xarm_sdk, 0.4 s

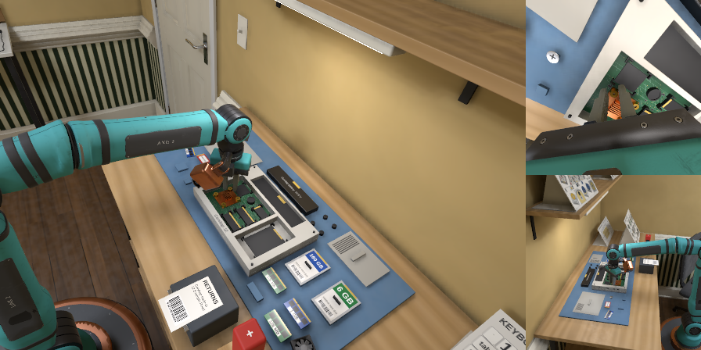R 642 -124 50, 0 0 -100, 52 -85 0, 19. Base. Camera 134 -617 743, 60 44 -67, 65 -75 8
arm.set_servo_cartesian([641.6, -123.7, 50.3, -179.9, 0.0, 31.5])
arm.set_gripper_position(149)
base.move(0.0, 0.0, 0.0)

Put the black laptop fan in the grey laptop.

arm.set_servo_cartesian([641.1, -123.9, 49.0, -179.9, 0.0, 31.5])
arm.set_gripper_position(64)
